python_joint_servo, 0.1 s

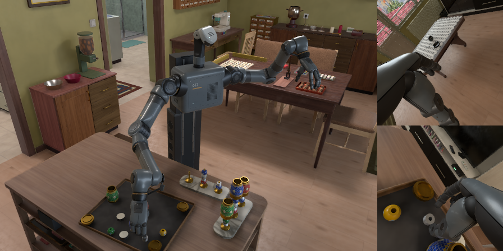R joints 23 51 -11 64 35 -54 30, 628 -594 51, 0 0 -100, 86 -51 0, 20, tips 17 21 124, 26 71 124, 6 43 75, -13 40 66. L joints 0 77 47 120 85 -103 20, 422 462 445, 0 0 -100, -100 0 0, 96, tips 17 13 122, 29 -106 123, 6 -107 125, -18 -107 121. Torso joints 675. Camera 1442 -857 1020, -76 43 -49, 49 87 2
right.servo_j([0.408, 0.885, -0.200, 1.110, 0.609, -0.942, 0.530])
right.gripper.move(0.020)
right.move_thumb(0.017, 0.021, 0.124)
right.move_index(0.026, 0.071, 0.124)
right.move_middle(0.006, 0.043, 0.075)
right.move_ring(-0.013, 0.040, 0.066)
left.servo_j([-0.007, 1.337, 0.827, 2.097, 1.490, -1.802, 0.357])
left.gripper.move(0.096)
left.move_thumb(0.017, 0.013, 0.122)
left.move_index(0.029, -0.106, 0.123)
left.move_middle(0.006, -0.107, 0.125)
left.move_ring(-0.018, -0.107, 0.121)
torso.move(0.675)

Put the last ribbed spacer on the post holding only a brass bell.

right.servo_j([0.413, 0.860, -0.215, 1.061, 0.596, -0.897, 0.525])
right.gripper.move(0.021)
right.move_middle(0.006, 0.044, 0.074)
left.servo_j([-0.007, 1.337, 0.828, 2.098, 1.490, -1.802, 0.358])
